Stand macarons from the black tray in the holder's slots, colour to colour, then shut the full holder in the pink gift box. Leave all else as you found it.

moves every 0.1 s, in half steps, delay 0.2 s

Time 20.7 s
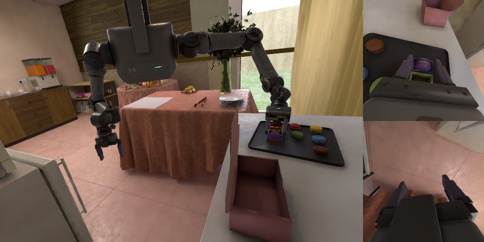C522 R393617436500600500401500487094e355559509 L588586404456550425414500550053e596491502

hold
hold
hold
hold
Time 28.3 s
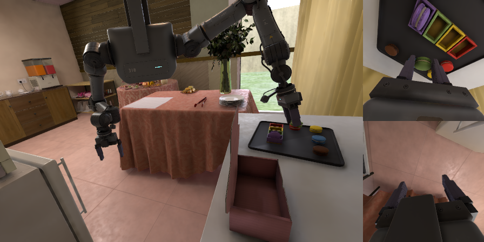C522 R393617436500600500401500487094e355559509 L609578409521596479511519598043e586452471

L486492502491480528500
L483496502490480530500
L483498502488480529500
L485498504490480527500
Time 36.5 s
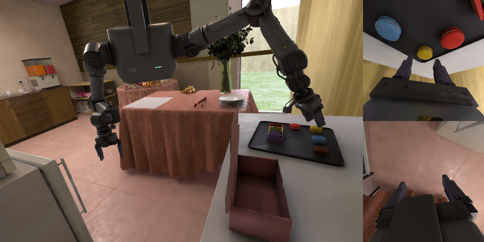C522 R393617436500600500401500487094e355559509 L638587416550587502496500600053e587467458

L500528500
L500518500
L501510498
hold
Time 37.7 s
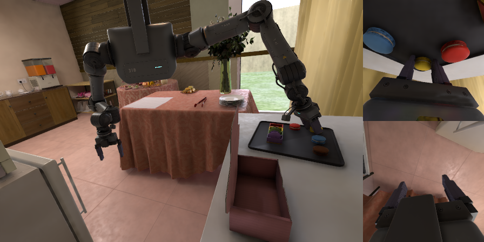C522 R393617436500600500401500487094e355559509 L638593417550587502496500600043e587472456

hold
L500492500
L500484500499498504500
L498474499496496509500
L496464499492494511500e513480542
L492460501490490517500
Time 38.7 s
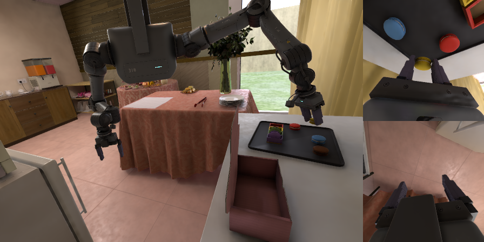C522 R393617436500600500401500487094e355559509 L634581417532595496484510598043e590463469

L473478502483484530500
L469486504484484528500
L465492504484484528500
L462496504481484528500
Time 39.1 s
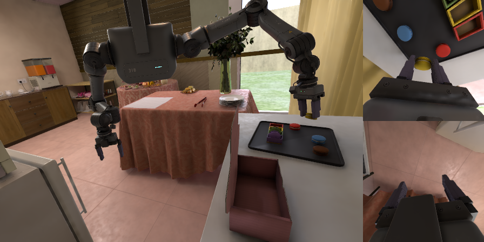C522 R394617436500600500401500487094e355559509 L627575417509598484467518593043e593464482

L460496503481484528500
L460498503483484530500
L462498504483484530500
L461498506483484530500
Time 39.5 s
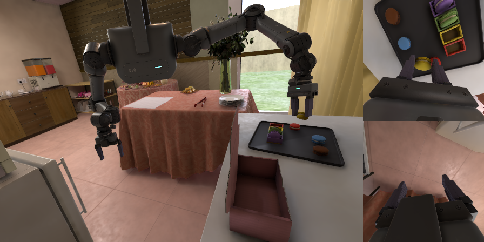C522 R393617436500600500401500487094e355559509 L619575418490595471452521585043e594467494

L461498506483484530500
L462498504484484528500
L462498504484484528500
L464498505481484528500
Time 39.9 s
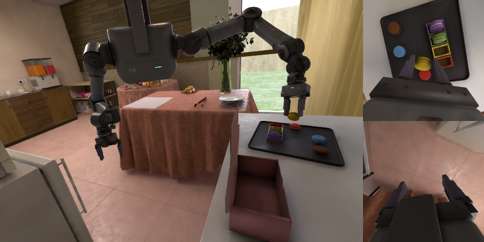C522 R393617436500600500401500487094e355559509 L611574419476588459439520577043e594467502

L464498505481484528500
L465500506483484530500
L471504506483484530500
L478510503481484528500
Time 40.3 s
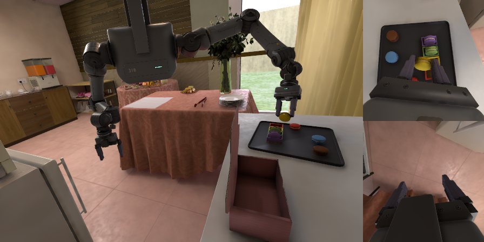C522 R393617436500600500401500487094e355559509 L603574420464575444426514566043e593469507

L483516502481484528500
L489518502485484526500
L492516501486486522500
L497512500488490516500
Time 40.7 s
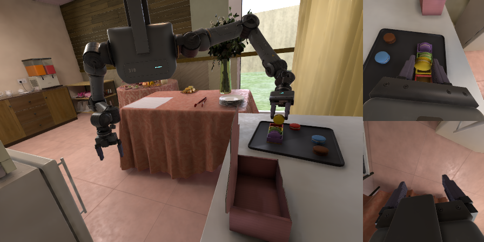C522 R393617436500600500401500487094e355559509 L599577421458558431417505555043e594476509

L497508500493494512500
hold
L498500499499500502500
L500500500
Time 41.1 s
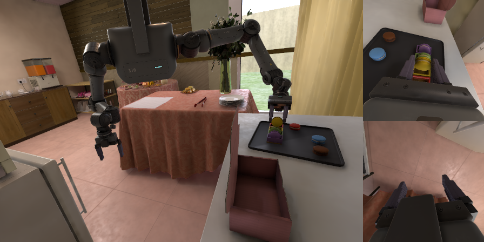C522 R393617436500600500401500487094e355559509 L598579421456550425414500550043e595480508

hold
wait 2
L500504500
L500510500
L502518501
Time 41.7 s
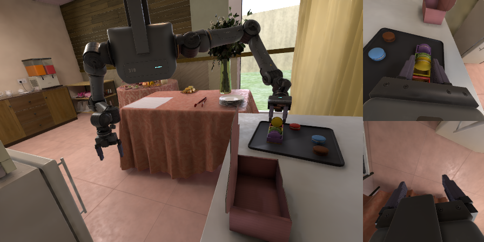C522 R393617436500600500401500487094e355559509 L598579421456550425414500550043e595481508

L502522501
L499522502
L500520500
L500514500
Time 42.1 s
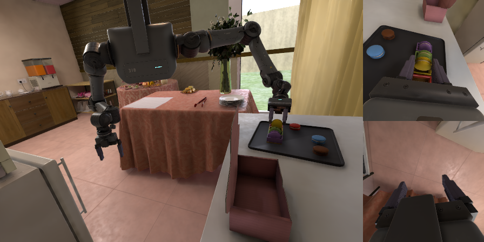C522 R393617436500600500401500487094e355559509 L598584421456550425414500550043e596484506

L498510499500500500511
hold
hold
L502500501
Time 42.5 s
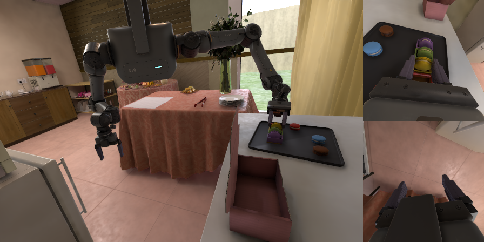C522 R393617436500600500401500487094e355559509 L598586421456550425414500550043e596486505

hold
hold
hold
hold
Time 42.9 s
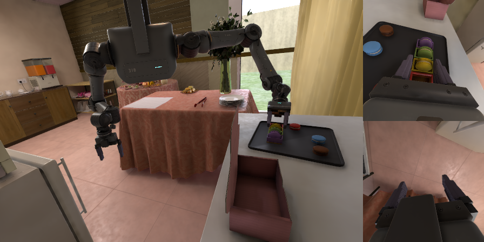C522 R393617436500600500401500487094e355559509 L598586421456550425414500550054e596486505

hold
hold
hold
hold
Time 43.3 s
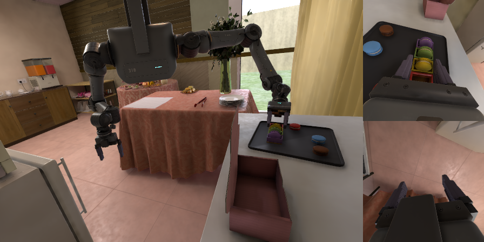C522 R393617436500600500401500487094e355559509 L598586421456550425414500550054e596486505

hold
hold
hold
hold
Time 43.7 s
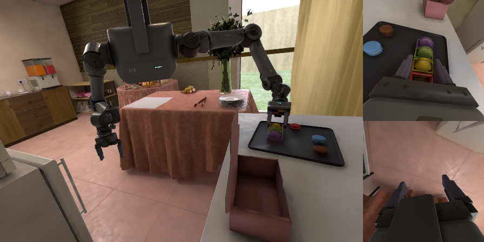C522 R393617436500600500401500487094e355559509 L598586421456550425414500550054e596486505

hold
hold
hold
L502494504
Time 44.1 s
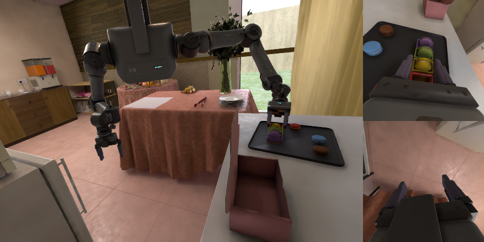C522 R393617436500600500401500487094e355559509 L598586421456550425414500550054e596486505

L506488509
L509484514504502498500
L512482517508506496500
L514482515513512492500
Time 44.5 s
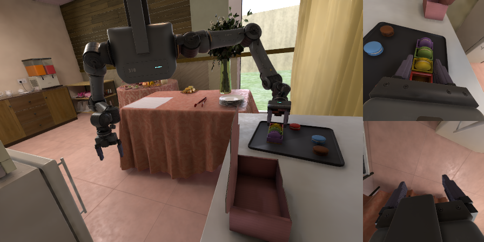C522 R393617436500600500401500487094e355559509 L599584423456550426414500551054e595483507

L513488512518518489500
L513492510521520486500
L514496508523520482500
L514496508522522481500
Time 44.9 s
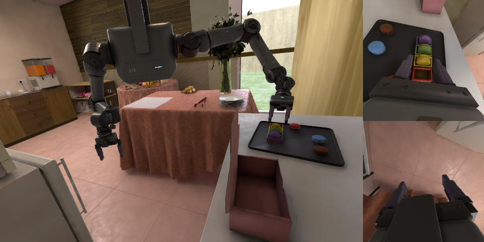C522 R393617436500600500401500487094e355559509 L602581426453563439420499561054e595477507

L514498505520522480500
L514500505518522479500
L514500505520522477500
L514500505518520476500
